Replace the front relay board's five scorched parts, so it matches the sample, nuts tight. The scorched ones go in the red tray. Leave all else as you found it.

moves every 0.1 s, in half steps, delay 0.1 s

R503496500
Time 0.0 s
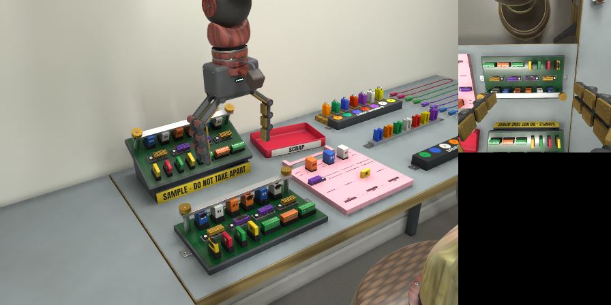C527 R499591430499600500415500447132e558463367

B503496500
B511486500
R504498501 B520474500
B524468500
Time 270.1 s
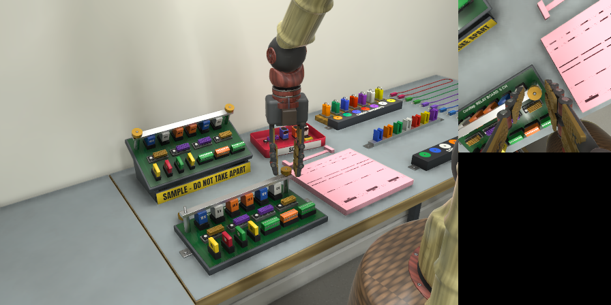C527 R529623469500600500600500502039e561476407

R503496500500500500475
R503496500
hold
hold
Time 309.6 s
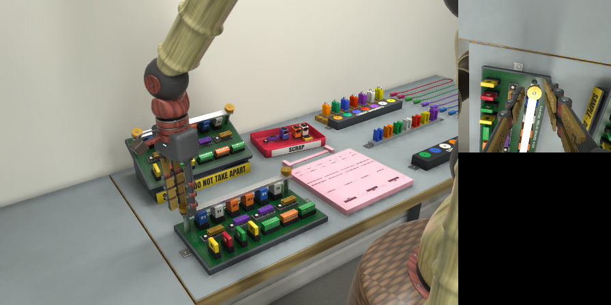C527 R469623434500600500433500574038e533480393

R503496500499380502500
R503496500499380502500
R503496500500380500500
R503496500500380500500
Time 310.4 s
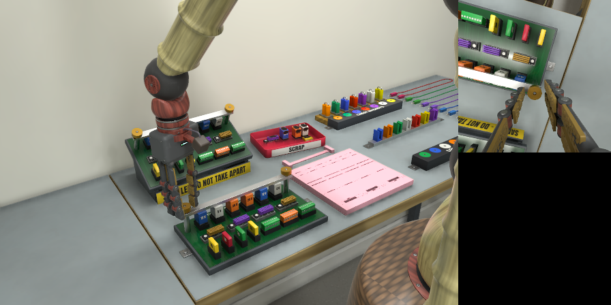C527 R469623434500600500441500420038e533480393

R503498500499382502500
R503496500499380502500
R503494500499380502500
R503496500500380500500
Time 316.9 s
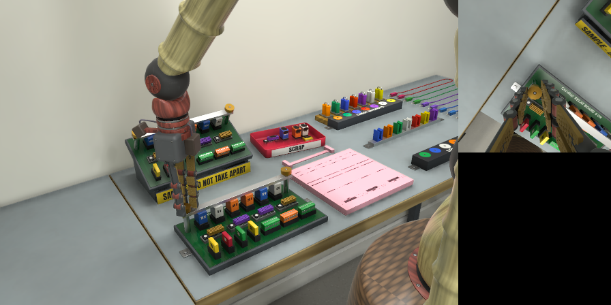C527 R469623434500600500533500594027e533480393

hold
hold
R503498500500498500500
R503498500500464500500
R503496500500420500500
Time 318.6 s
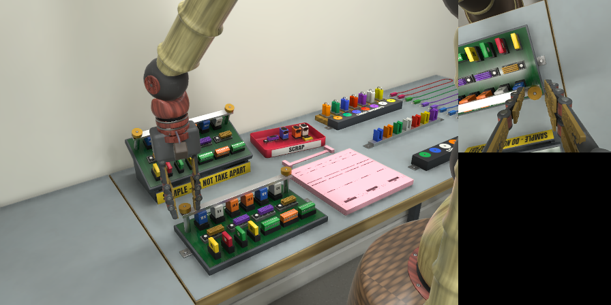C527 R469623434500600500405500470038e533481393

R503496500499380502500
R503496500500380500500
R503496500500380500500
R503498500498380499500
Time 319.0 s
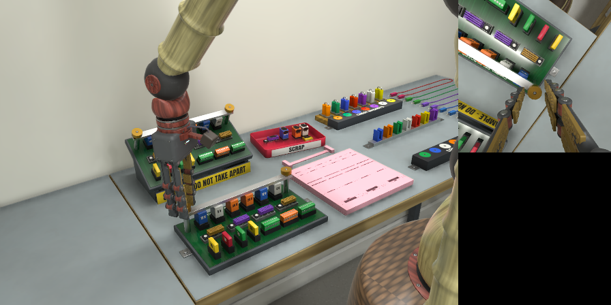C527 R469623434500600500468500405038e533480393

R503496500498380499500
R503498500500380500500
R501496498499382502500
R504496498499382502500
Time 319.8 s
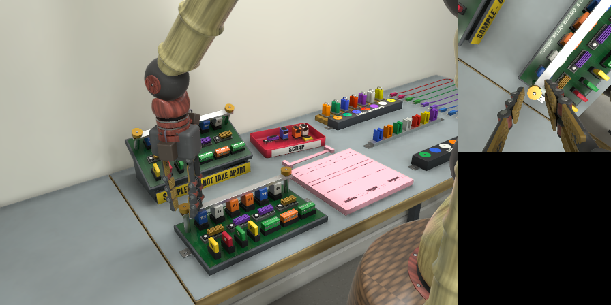C527 R469623434500600500597500476038e533480393

R501496498500380500500
R501498498499384502500
R503496500499418502500
R506496499500462500500
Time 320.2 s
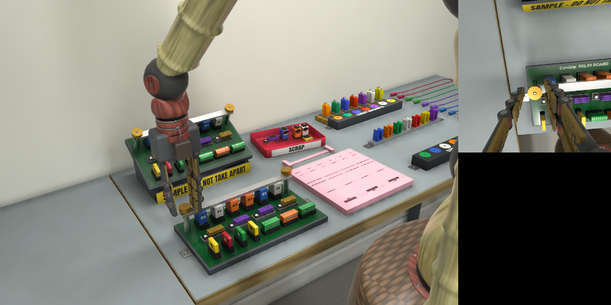C527 R469623434500600500589500546038e533480393

hold
R502498497500500500500
R501498498
hold
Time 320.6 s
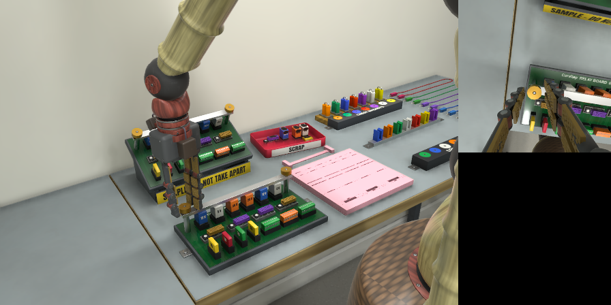C527 R469623434500600500573500568038e533480393

R503496500500500500476
hold
hold
R503496500
hold
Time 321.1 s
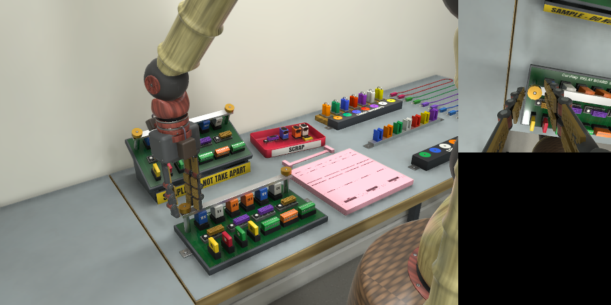C527 R469623434500600500573500568038e533480393

hold
hold
hold
hold
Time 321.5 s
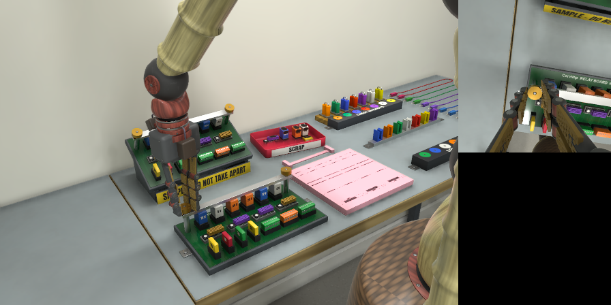C527 R469623434500600500573500568025e533480393

hold
hold
hold
R503496500500518500500
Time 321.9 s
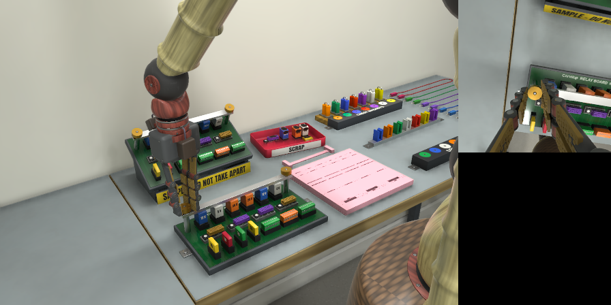C527 R469623434500600500573500568024e533480393

R503496500500560500500
R503496500500598500500
R503496500502616501500
R503496500503620500500
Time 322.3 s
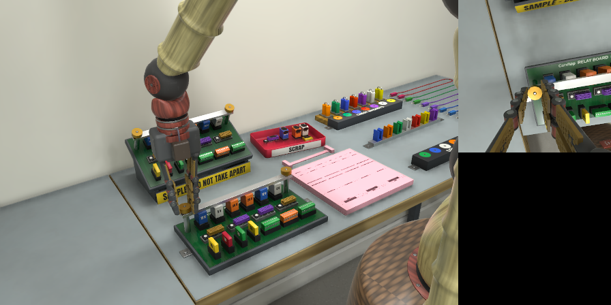C527 R469623434500600500596500529024e533480393

R503496500501620498500
R503496500500620500500
R503496500500620500500
R503496500500620500500
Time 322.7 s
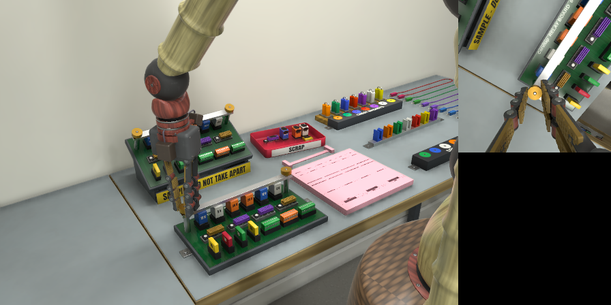C527 R469623434500600500586500449024e533480393

R503496500500620500500
R503496500501620498500
R503496500501620498500
R501496498500620500500
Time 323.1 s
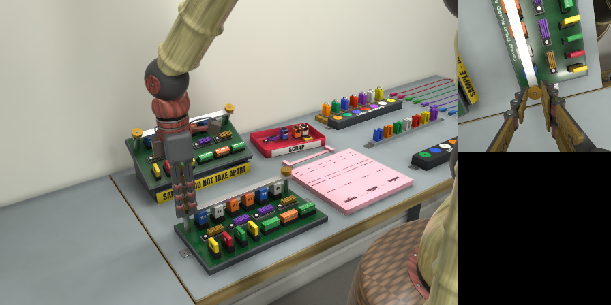C527 R469623434500600500520500402024e533481393

R501496498502620501500
R501496498502620501500
R501496498502620501500
R501496498503620500500
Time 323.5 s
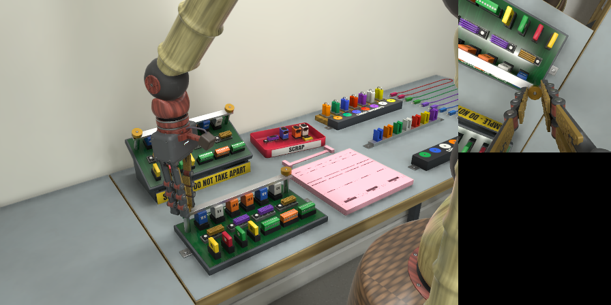C527 R469623434500600500441500419024e533481393

R503496500503620500500
R503498500503620500500
R502498501502620501500
R502498501502620501500
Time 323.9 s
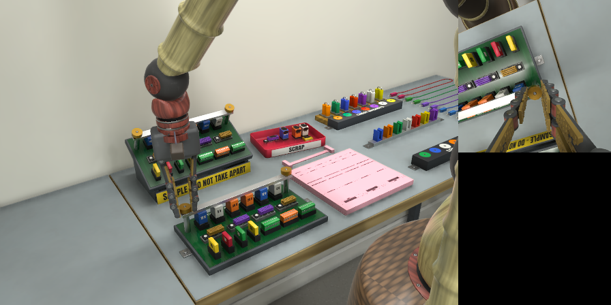C527 R469623434500600500401500489024e533481393

R502498501501620498500
R502498501501620498500
R502498501503620500500
R504496501500476500500
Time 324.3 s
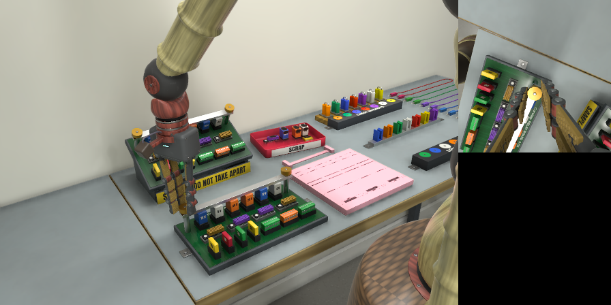C527 R469623434500600499424501565024e532481394

hold
R504496501
hold
hold
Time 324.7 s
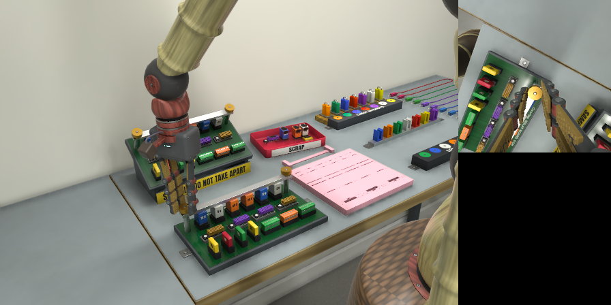C527 R469623434500600499413501549024e533481394

R503496500500514500500
R503496500500530500500
R503496500500540500500
R503496500502540501500
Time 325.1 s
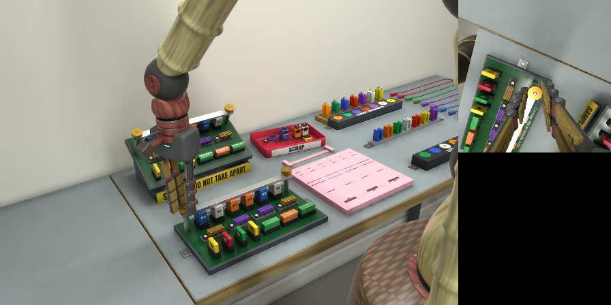C527 R469623434500600499420501559024e533481394

R503496500501538498500
R503496500501534498500
R504496501500530500500
R504496501500526500500
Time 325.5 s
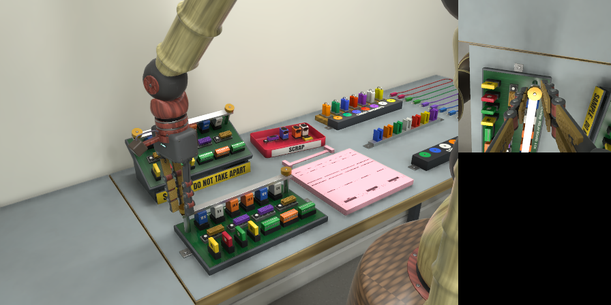C527 R469623434500600499436501577024e532481393

R504496501500518500500
hold
hold
R506496499501504498526
hold
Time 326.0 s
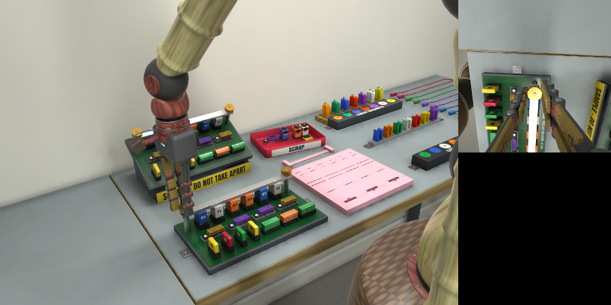C527 R469623434500600499442501582024e533481393

R506496499500504500500
hold
hold
R503498500
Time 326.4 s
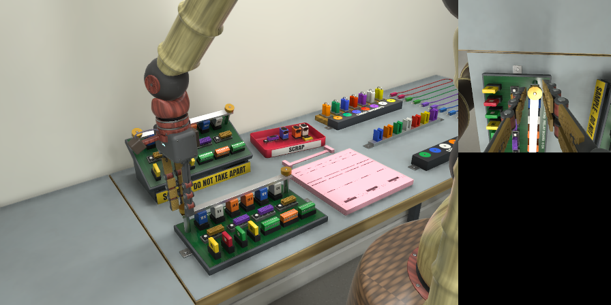C527 R469623434500600499444501583034e533480393

hold
hold
R503484500
R504460498
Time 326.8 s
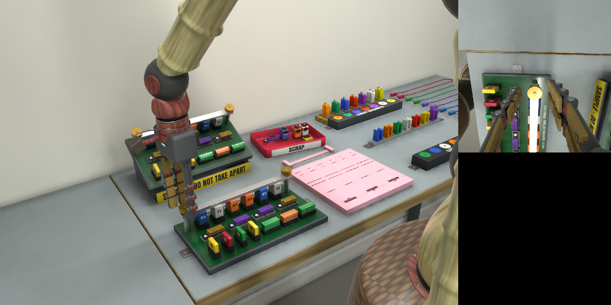C527 R469623434500600499444501583050e533481393

R506430495
R512404484
R518396474
R522402462503500500500
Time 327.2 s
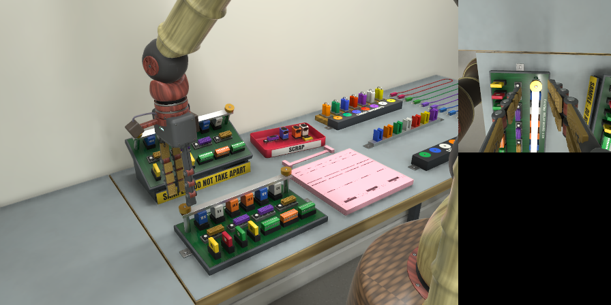C527 R470612433500600499444500583050e538475389

R524426460
R521448466
R516472479
R507488491
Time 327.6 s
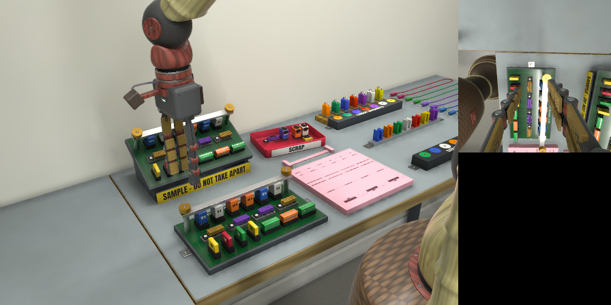C527 R474597426500600501444499583050e549467381

hold
hold
hold
hold
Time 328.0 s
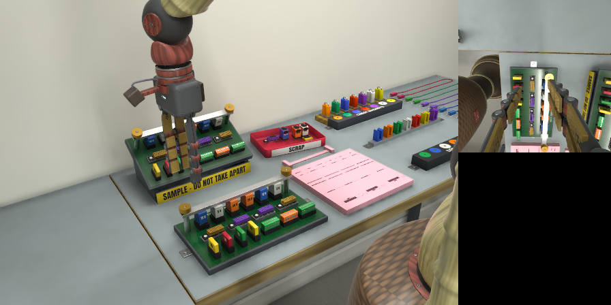C527 R475596425500600501444500583050e550467380

hold
hold
R503496500
hold
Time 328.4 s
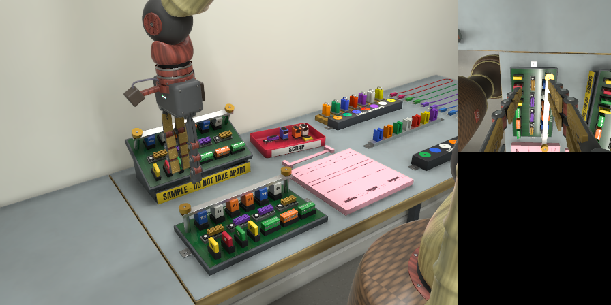C527 R475595424500600501444500583050e550467380

hold
hold
hold
hold
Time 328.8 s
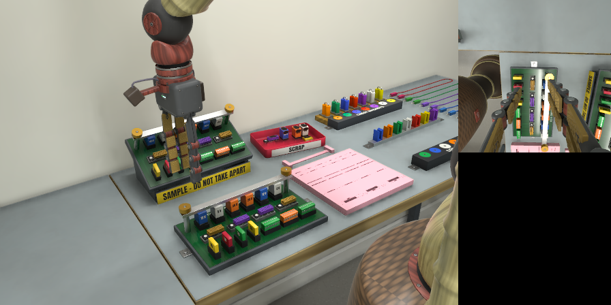C527 R475595424500600501444500583050e550467380

hold
hold
hold
hold
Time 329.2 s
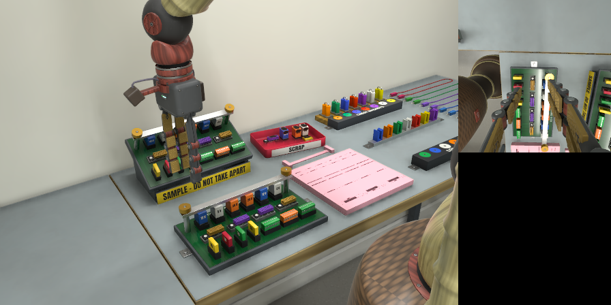C527 R475595424500600501444500583050e550467380

done
